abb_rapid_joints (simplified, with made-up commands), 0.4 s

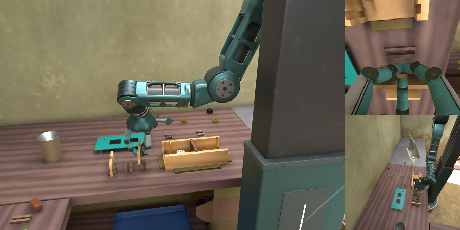R joints -86 16 78 -38 -108 -66, 175 375 66, 3 8 -100, -83 55 2, 4, tips 0 -8 152, 6 4 152, -14 8 152. Torso joints 837. Base. Camera -621 358 534, 91 -11 -39, -13 -99 -3
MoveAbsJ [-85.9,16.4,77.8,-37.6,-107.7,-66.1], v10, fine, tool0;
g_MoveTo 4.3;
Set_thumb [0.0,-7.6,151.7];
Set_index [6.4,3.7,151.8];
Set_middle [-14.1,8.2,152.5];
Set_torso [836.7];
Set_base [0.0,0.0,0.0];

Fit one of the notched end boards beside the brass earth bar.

MoveAbsJ [-85.0,-4.7,114.4,-44.4,-108.2,-71.0], v400, fine, tool0;
g_MoveTo 0.0;
Set_thumb [0.0,-0.3,147.7];
Set_index [-4.0,-2.0,145.2];
Set_middle [-1.6,1.0,145.8];
Set_base [0.1,0.0,0.0];
